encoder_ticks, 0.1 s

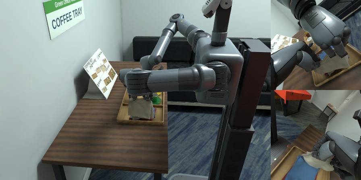R joints 86 85 -105 140 108 -31 -40, 365 -118 175, -5 0 -100, -4 100 0, 2, tips 16 36 124, 24 51 125, 6 58 126, -13 49 122. L joints 85 39 -92 107 93 -34 -6, 460 -114 174, -6 1 -100, -4 100 1, 0, tips 17 -35 124, 24 -49 125, 6 -55 124, -13 -47 121. Torso joints 733. Base. Camera 260 1018 868, 15 -86 -49, -99 -16 -2
3024,3015,856,3637,3279,1691,1596,2,16,36,124,24,51,125,6,58,126,-13,49,122,3017,2487,996,3266,3102,1660,1984,0,17,-35,124,24,-49,125,6,-55,124,-13,-47,121,733,0,0,2048

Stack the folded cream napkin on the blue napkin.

3017,3038,848,3654,3269,1691,1589,0,18,48,120,23,43,122,6,52,123,-13,48,121,3020,2478,988,3277,3074,1669,2018,0,18,-46,120,23,-41,122,6,-55,123,-13,-47,121,733,0,0,2048
